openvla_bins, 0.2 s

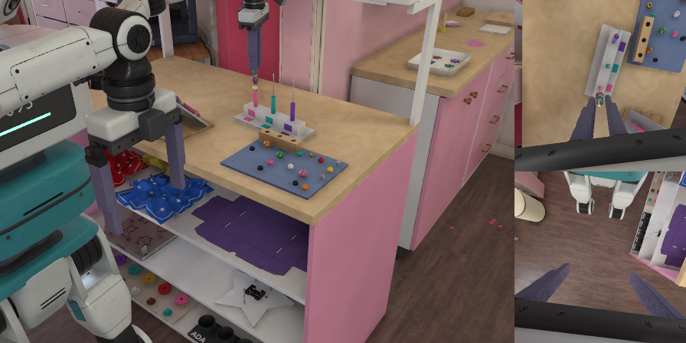R -169 47 749, 1 85 52, 55 -44 71, 128. L -7 -320 1442, 1 85 53, -33 50 -80, 21. Base. Camera 665, -1 -85 -52

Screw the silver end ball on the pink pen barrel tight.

128 128 128 128 128 128 255 128 128 128 127 125 126 41 128 128 128
